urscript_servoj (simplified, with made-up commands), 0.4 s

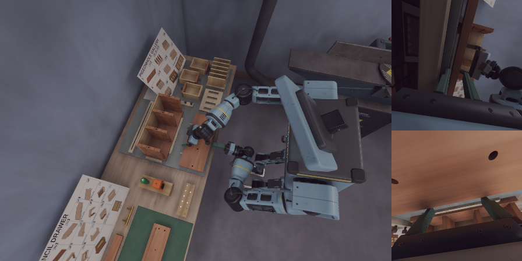R joints 96 7 -90 68 44 -71 73, 658 -12 54, 58 -4 -81, 6 100 0, 110. L joints 75 12 -112 104 -38 -101 16, 472 -1 39, 100 -5 0, 0 0 100, 30. Torso joints 461. Base. Camera 472 375 1182, 11 -36 -92, -97 -23 -3
right: servoj([1.6768, 0.1144, -1.5650, 1.1918, 0.7624, -1.2434, 1.2808])
right: rq_move(0)
left: servoj([1.3123, 0.2164, -1.9469, 1.8069, -0.6652, -1.7546, 0.2843])
left: rq_move(186)
set_torso([0.461])
set_base([0.000, 0.000, 0.0000])

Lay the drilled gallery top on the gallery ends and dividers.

right: servoj([1.6574, 0.1828, -1.5768, 1.4279, 0.7255, -1.3574, 1.4103])
left: servoj([1.3162, 0.2173, -1.9460, 1.8111, -0.6644, -1.7550, 0.2815])
set_torso([0.460])
